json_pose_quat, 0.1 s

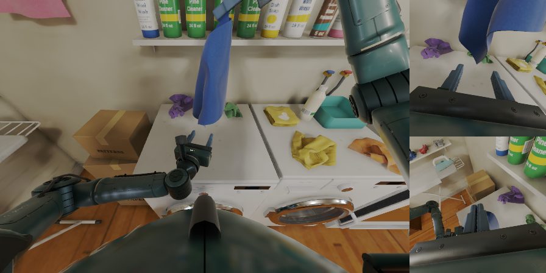R 542 -35 1337, 28 78 -56, 94 -34 0, 2. L 473 10 998, 96 -27 -11, -27 -96 1, 59. Base. Head 0 45. Camera 111 0 1356, 71 0 -71, 0 -100 0
{"right": {"position": [0.542, -0.035, 1.337], "rotation": [0.268, -0.724, -0.507, -0.383], "gripper": 0.002}, "left": {"position": [0.473, 0.010, 0.998], "rotation": [0.096, 0.738, -0.099, 0.660], "gripper": 0.059}, "base": [0.000, 0.000, 0.000], "head": [0.000, 0.784]}

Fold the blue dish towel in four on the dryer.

{"right": {"rotation": [0.269, -0.723, -0.508, -0.383], "gripper": 0.000}, "left": {"position": [0.477, 0.010, 0.998]}}
